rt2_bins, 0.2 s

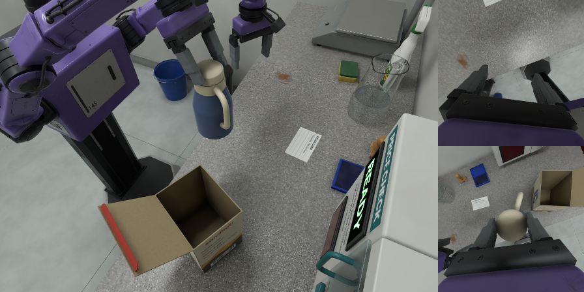R 590 -30 374, 48 -10 -87, -20 -98 0, 62. L 581 213 244, 0 -1 -100, -55 -83 1, 94. Camera 838 -411 718, -32 51 -80, 88 47 -6

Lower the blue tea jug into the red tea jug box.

0 127 89 136 128 125 143 113 128 128 128 128 128 128 0
